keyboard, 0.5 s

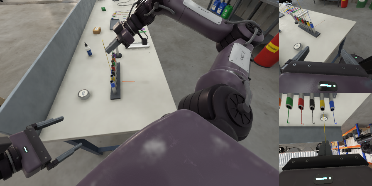R -138 272 440, -77 59 -24, 30 0 -96, 1. L -246 381 110, 50 56 66, 68 23 -70, 110. Camera 549, 0 80 59, 100 0 0

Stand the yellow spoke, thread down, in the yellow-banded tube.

R> a3 f14 w2 x1
